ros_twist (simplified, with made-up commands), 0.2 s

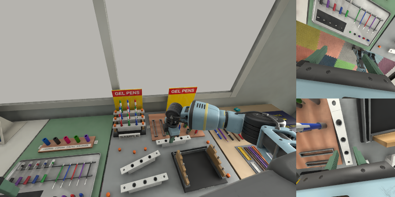R 479 -260 61, 1 0 -100, -100 9 -1, 46. L 327 382 237, 1 0 -100, 0 -100 0, 110. Base. Head -16 36. Camera 119 -24 648, 78 -22 -59, -27 -96 0

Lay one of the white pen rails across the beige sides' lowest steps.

right_twist: {linear: {x: 0.003, y: 0.000, z: -0.017}, angular: {x: 0.00, y: 0.00, z: 0.00}}
right_gripper: {position: 0.046}
left_twist: {linear: {x: 0.000, y: 0.000, z: 0.000}, angular: {x: 0.00, y: 0.00, z: 0.00}}
left_gripper: {position: 0.110}
cmd_vel: {linear: {x: 0.000, y: 0.000}, angular: {z: 0.00}}
head: {pan: 0.00, tilt: 0.00}
